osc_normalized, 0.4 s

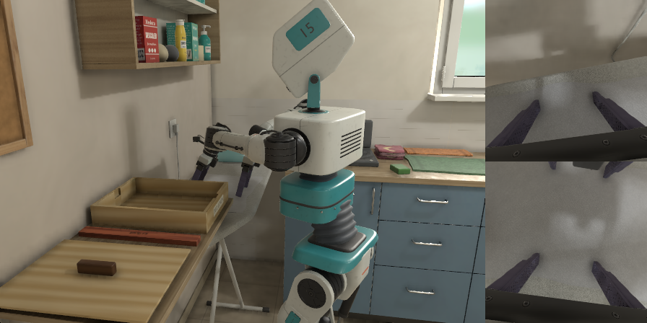R 446 -104 896, 24 11 -96, 41 -91 0, 112. L 645 -16 897, 40 17 -90, 41 -91 0, 112. Base. Camera -502 1140 1450, 58 -77 -27, -80 -60 -1

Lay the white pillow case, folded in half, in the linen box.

[0.000, 0.005, 0.006, 0.005, 0.000, 0.002, -0.59, -0.001, 0.000, 0.006, -0.009, -0.004, 0.000, -0.59, 0.000, 0.000, 0.000]
